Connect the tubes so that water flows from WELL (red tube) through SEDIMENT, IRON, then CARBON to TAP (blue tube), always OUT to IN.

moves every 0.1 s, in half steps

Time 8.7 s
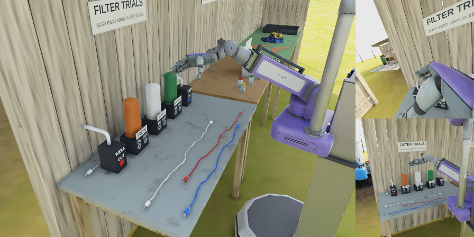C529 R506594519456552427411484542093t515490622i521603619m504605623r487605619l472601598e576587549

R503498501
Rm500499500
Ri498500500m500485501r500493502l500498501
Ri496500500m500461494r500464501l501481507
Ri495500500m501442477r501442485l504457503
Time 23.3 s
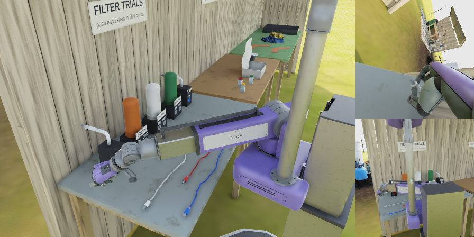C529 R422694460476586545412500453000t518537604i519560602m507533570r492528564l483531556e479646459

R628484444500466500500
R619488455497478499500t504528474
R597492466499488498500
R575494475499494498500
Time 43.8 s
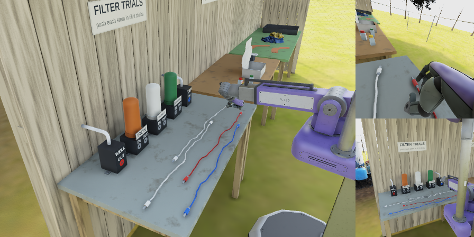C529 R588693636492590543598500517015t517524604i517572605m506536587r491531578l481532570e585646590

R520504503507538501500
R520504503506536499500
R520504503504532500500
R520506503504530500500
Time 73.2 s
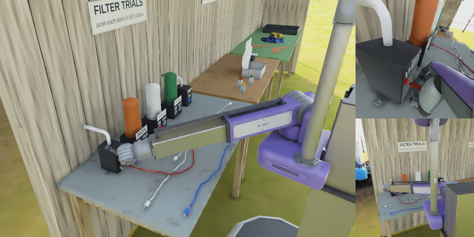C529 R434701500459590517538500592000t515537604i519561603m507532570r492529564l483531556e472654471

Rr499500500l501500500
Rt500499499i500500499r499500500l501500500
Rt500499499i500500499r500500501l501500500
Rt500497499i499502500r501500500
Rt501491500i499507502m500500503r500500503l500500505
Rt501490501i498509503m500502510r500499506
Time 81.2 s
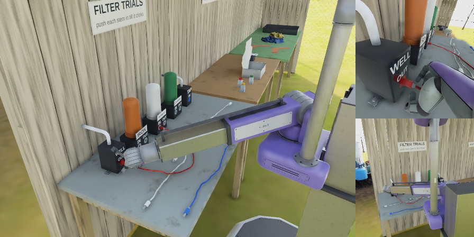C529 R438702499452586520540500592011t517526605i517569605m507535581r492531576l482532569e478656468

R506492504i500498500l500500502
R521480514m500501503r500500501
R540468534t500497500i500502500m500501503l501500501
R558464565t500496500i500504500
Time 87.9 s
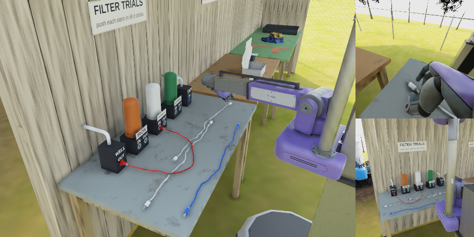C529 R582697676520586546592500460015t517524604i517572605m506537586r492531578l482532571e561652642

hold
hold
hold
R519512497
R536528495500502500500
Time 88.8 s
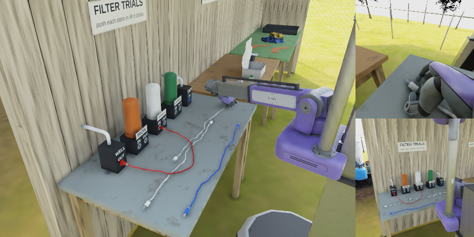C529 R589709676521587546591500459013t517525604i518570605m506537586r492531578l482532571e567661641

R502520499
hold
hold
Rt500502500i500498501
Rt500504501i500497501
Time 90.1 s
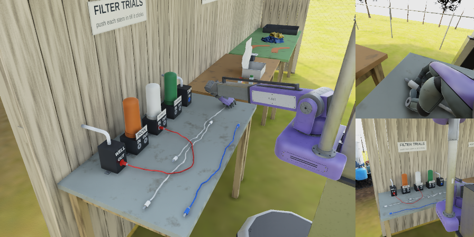C529 R589710676521587545591500458002t518532604i519561604m506537586r492531578l482532571e567663642

Rt501517491i503484489m500498496r500499496l501500497
Rt503527482i506475479l502499496
Rt504528481i506475477m500498496r500499496
Rt504529480i506474476m500498496r500499496l502499496
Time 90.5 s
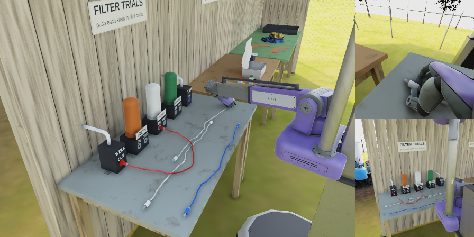C529 R589710676521587545591500458000t518534602i519558603m506535583r492530575l483531567e567663642

Rt504530480m500498496r500499496l501499496
Rt504529479m500499496r500499496l501499496
Rm500499496r500499496l501500496
R502498499m500499496r500499496l501500497
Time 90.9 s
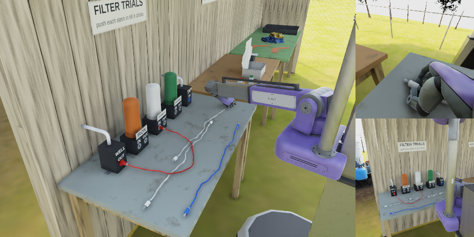C529 R589710676521587545591500458000t519536603i519559603m506533578r492529571l483530562e567663642

R499484498i507473475m500499496r500499496l501500497
R492468493500498500500m501499496r500499496
R475448481500488500500t503525482i506475479m501499496r500499496l500500498
R457442468500476500500t502521485i505478483m500499496r500500496l500500497
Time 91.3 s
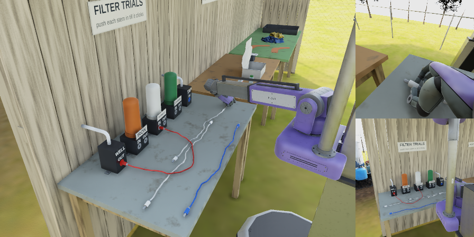C529 R587705674520587546592500461000t518536604i519560603m507532573r492528567l483530558e565659640

R442448457500462500500t502517489i504481487m500499496r500500496
R436458449500452500500t502513492i503485490m500500497r500500496l501501498
R432468445500446500500m500501498
R428474442500446500500
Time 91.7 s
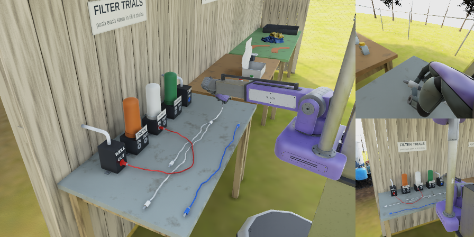C529 R575697666506587549599500488000t518536604i519560604m507531569r493528563l483530555e561652623

R427478441501448502500m500501500r499501499l500501501
R426482439501450502500
R424486435498450501500
R423490433498450501500m500500501
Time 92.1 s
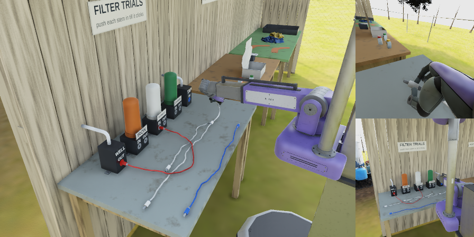C529 R560694654490587548598500522000t518536603i519560604m507532569r492529563l483531555e557649605

R423492432498452501500l501500501
R422492430500452500500t503516490i504481487
R421494428500452500500
R419496425498450501500
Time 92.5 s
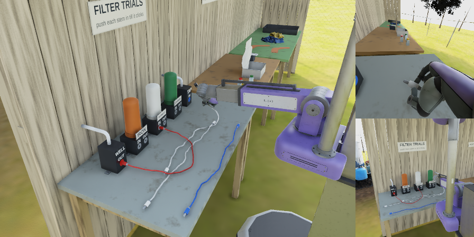C529 R546693643477587543588499548000t518536603i519560604m507532570r492529563l483531556e554647588

R417498421498448501500t503519488i505479484
R415500417498446501500t504522485i506477481
R414502416498444501500t504525482i506475478
R414502414498444501500t504527479i507474475
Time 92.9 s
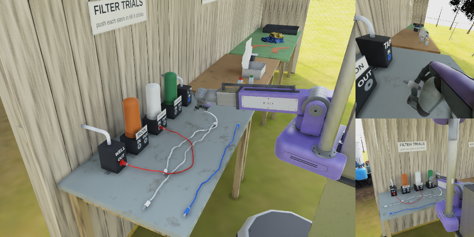C529 R527693625463588531563499577000t518536603i519560604m507532570r492529563l483531556e552647574

R415504413499448503500t505528478i508473474
R414506411499454503500i507473473
R420508417498468501500t505529476
R425510424500482500500
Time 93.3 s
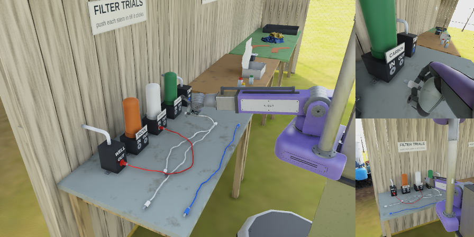C529 R510694608456588519538500593000t518536604i519560604m507532570r492529563l483531556e548648563

R432512432
R435514434t505527478i507473475
R440516443t504524482i506475479m500500499l501500500
R444518452t503520486i505478483m500499498r500499498l500500499
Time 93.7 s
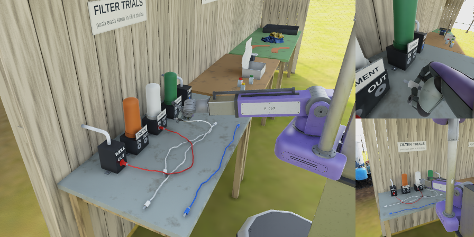C529 R497697595455588518535499594000t517537604i519560604m507532570r492529563l483531556e537651553

R451520469t502516489i504481487
R461518484t502514491i503483489m500500499r500500499
R478510496498498501500m500501501l501500501
hold
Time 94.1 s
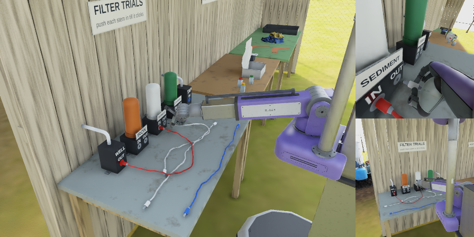C529 R489701591455588517535499594000t517536604i520560605m507532568r492528562l483531555e529654550

R501498502
R503498501
hold
hold
hold
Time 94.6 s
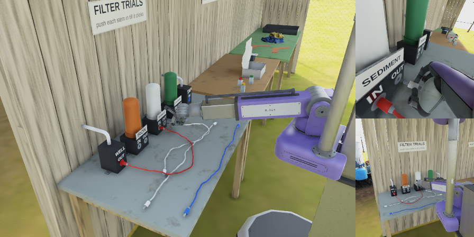C529 R489701591455588517534500594000t516536604i520560605m507532569r492528562l483531555e529654550

hold
R503498501
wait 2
R497498504500506500500
R493498504501510502500
R491500505501514502500
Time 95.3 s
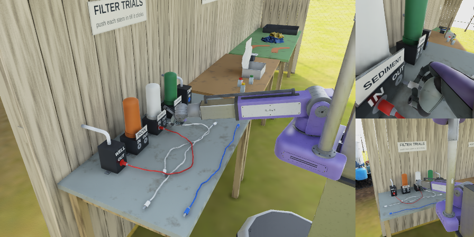C529 R488701591455587519538500592000t516536604i520560605m507532569r492528562l483531555e528654550

R493500504501512502500
R493500504500510500500
R493498504500508500500
R491498505500506500500
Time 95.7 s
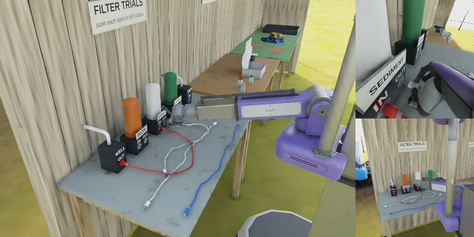C529 R486701592456587522544500590000t516536604i520560605m507532569r492528562l483531555e524655550

R489498505
R488498506
R490498507500502500500
R492498506
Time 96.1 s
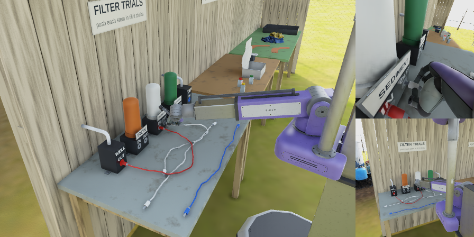C529 R484701593457587522545500589000t516536604i520560605m507532569r492528562l483531555e520655550

R491500505500504500500t504516490i503482487m500500501r499501500l501500502
R487500505500504500500t505519487i504479484
R483502506500506500500t505522485i504477481
R481502507t506525482i507475479r500500499
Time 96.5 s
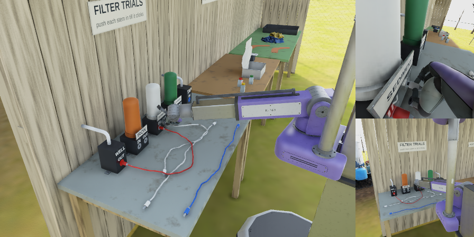C529 R482701594457587524548499588000t514536603i519560604m507532570r492529564l483531556e517655551

R479502508498506501500t507527479i507473476
R475502508498506501500t508529476i507472473
R471504510
R477504507500502500500
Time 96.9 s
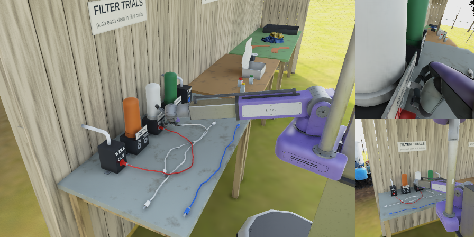C529 R480701595458587525551500586000t511538602i519561603m507532570r492529564l483531556e514655551

R480504506t510527478
hold
hold
R493502504499494498500
R502500504499490498500
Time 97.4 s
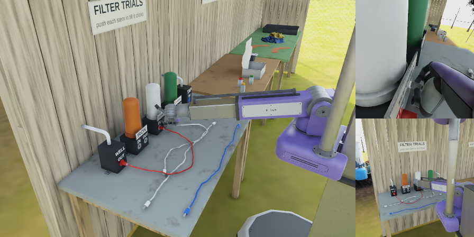C529 R480701594457587525551500586000t511539602i519561602m507532570r492529564l483531556e514655551

R508500503499488498500
R511498504500490500500
R510496502500492500500
hold
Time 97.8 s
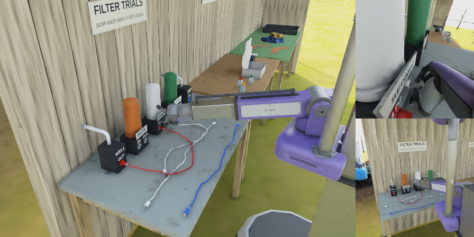C529 R481701594456587522546500589000t514538603i519561602m507532570r492529564l483531556e518655552

hold
R503496501
hold
hold
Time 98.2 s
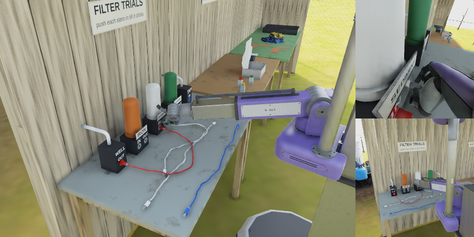C529 R481701594456587522545500589000t514538603i519561602m507532570r492529564l483531556e518655552

hold
R503498501
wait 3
Rt508528477i506473477l500500501
Rt508525481i506474480m500500502r500500501l500500502
Rt505513492i502486493m500501508r499500503l500500506
Rt503496500i499501501m499502509r499501510l500501508
Rt503491502i498507502m499502512l500501508
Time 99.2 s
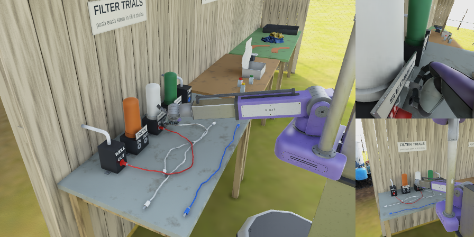C529 R481701594456587522545500589000t515535604i519562604m507533578r492529571l482531562e518655552

Rt503490502i498508502m499503510
Rt503491502i498507502r500501503l500501503
Rt501497499i499502501r500501503l500501502
Rt501500498m500501502r500501503l500501502
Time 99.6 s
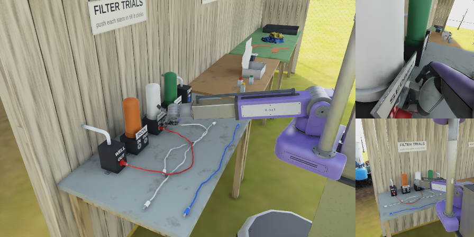C529 R481701594456587522545500589010t518527605i517569606m506536585r491531576l482532566e518655552

R511486499t500501498m500501502r500501503l500500505
R525470501500502500500t499500499l500500504
R547456505500512500500t499496500i500503499
R567454513500530500500t499494501i499506499
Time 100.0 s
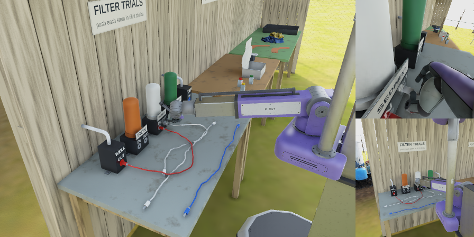C529 R486696595457587524549500587012t517526604i517570605m506536587r491531579l482532570e521651552

R582460521501546502500
R591470525501554502500
R604482528502558499500i500501500
R616488526502560499500
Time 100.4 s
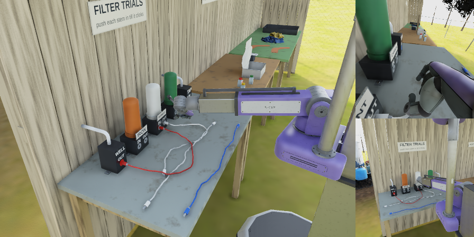C529 R501691599465587536572501570018t517522605i517574605m506536587r491531579l482532570e526646554

R627496525502560499500
R632500521500560500500
R628506518500560500500
R624512513502558499500
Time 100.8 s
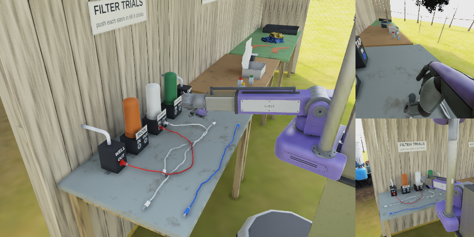C529 R529691604483586547594501533018t517522605i517574605m506536587r491531579l482532570e535646559

R610516509502552499500
R594520504501546497500
R569522503499532498500
R546526501500520500500
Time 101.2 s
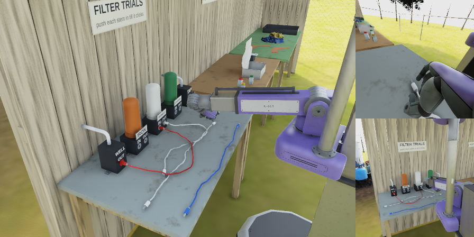C529 R545695605496586551600500508018t517522605i517574605m506536587r491531579l482532570e542649565

R526520502
hold
hold
hold
R513506503499506498500
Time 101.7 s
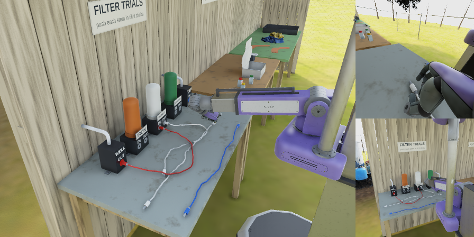C529 R547697605497586551600500506018t517522605i517574605m506536587r491531579l482532570e544652565

R522514507499512498500
R525530510499518498500
R522542509500520500500
R517548507500516500500
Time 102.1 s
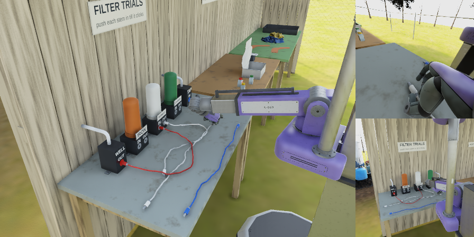C529 R551702606503586551600499496018t517522605i517574605m506536587r491531579l482532570e544656569

R512546505t500501499i500499500
R507536501t500503499i500498499m500500499r500500499
R504526500t500508498i501492498m500499496r500499496l501500498
R502512499t500501500i500499500m500500499r500500499l500500501
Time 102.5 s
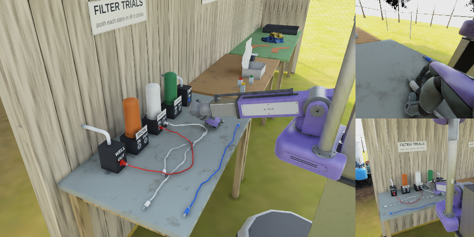C529 R552710607505586551600499492014t517525604i517572604m506536586r491531578l482532570e545662570

Rt500498501i500501501m500500501l500500501
hold
Rt500501501i500499502
Rt500503500i500497501
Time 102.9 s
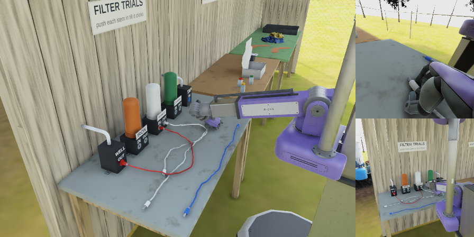C529 R552710607504586551600500492012t518525604i518570604m506536587r491532578l482532570e544662570

hold
R501504502t500504500i500496501
hold
Rt500503500i500496500
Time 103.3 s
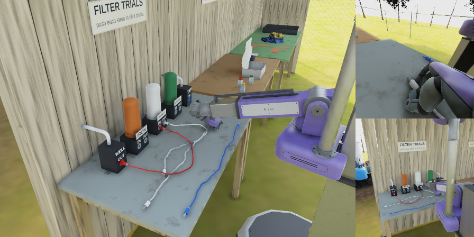C529 R553710607505586551600499492007t518529604i518566604m506536587r491532578l482532570e544663570

Ri500496500
Rt499499500i500496500
Rt500504498i501495498m500500499
Rt501516492i503484491m500499496r500499496l501500497
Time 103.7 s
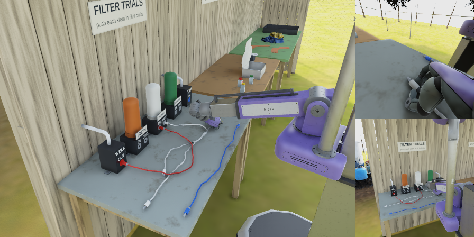C529 R553710607505586551600499492004t518530604i518563604m506536587r491532578l482532570e545663570

Rt503527484i506477481m500498496l502499496
Rt503531480i506474477m500498496r500499496
Rt504529482i506475478m500498496r500499496l502499496
Rt504529481i506476479m500498496r500499496l501499496
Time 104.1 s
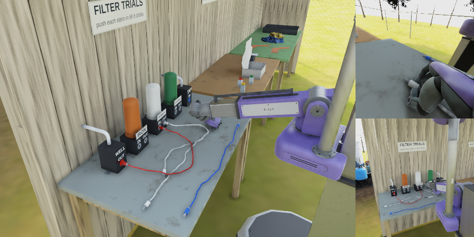C529 R552710607504586551600500492000t518535602i519559602m506534582r492530574l483531566e544663570

Rm500499496r500499496l501499496
Rm500499496r500499496l501500496
Ri506475478m501499496r500499496l501500497
R503500501t504528479m501499496r500499496l501500497
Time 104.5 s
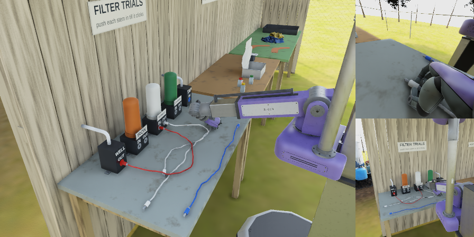C529 R552710607504586551600500492000t518536603i519560603m507532577r492529570l484530560e544663570

R501488502t504527479i507475477m500499496r500499496l500500498
R497472504
R488452508500496500500t504525481i506475478m500500497r500500496l500501499
R477440512500490500500t503522485i505477482m500500496r500500496l500501498
